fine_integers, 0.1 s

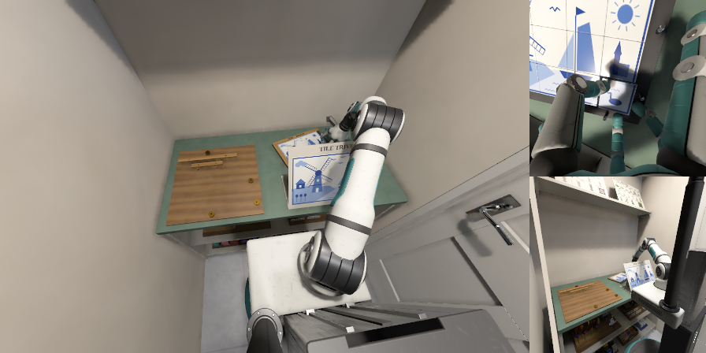R 673 -283 32, 11 22 -97, -45 -86 -24, 48, tips 0 -32 147, 113 -37 129, 19 26 147, -19 26 146, -112 -37 130. Base. Head -8 56. Camera 14 175 778, 55 -7 -83, -13 -99 0
67250,-28293,3156,-28172,6949,-788,4812,0,-3197,14651,11287,-3690,12900,1893,2598,14654,-1904,2579,14641,-11192,-3653,13001,0,0,0,-1347,9767

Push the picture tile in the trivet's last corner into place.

67523,-27659,3133,-28173,6950,-789,4853,0,-3201,14626,11284,-3630,12864,1865,2623,14664,-1954,2579,14666,-11379,-3718,12807,-8,-2,3,-1363,9767
